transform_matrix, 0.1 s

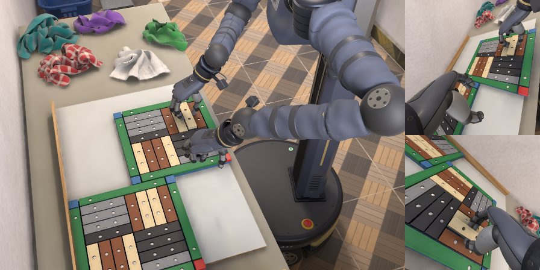R 377 86 781, -1 -1 -100, 96 29 -1, 27, tips 15 24 124, 24 67 125, 6 67 125, -11 43 56, -22 42 51. L 326 359 878, 0 -1 -100, -90 43 0, 64, tips 15 -8 124, 24 -86 125, 6 -87 125, -10 -40 66, -21 -39 60. Base. Camera 363 1127 1810, -2 -68 -74, -100 4 0
right matrix: -0.286 0.958 -0.011 0.377 0.958 0.286 -0.005 0.086 -0.002 -0.012 -1.000 0.781; gripper: 0.027; thumb: 0.015 0.024 0.124; index: 0.024 0.067 0.125; middle: 0.006 0.067 0.125; ring: -0.011 0.043 0.056; little: -0.022 0.042 0.051
left matrix: -0.427 -0.904 -0.004 0.326 -0.904 0.427 -0.005 0.359 0.006 0.001 -1.000 0.878; gripper: 0.064; thumb: 0.015 -0.008 0.124; index: 0.024 -0.086 0.125; middle: 0.006 -0.087 0.125; ring: -0.010 -0.040 0.066; little: -0.021 -0.039 0.060
base: 0.000 0.000 0.000

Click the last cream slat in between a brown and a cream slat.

right matrix: -0.287 0.956 -0.055 0.375 0.958 0.286 -0.021 0.085 -0.005 -0.059 -0.998 0.786; gripper: 0.037; thumb: 0.015 0.019 0.124; index: 0.024 0.074 0.125; middle: 0.006 0.074 0.125; ring: -0.011 0.041 0.060; little: -0.021 0.040 0.055
left index: 0.024 -0.087 0.125
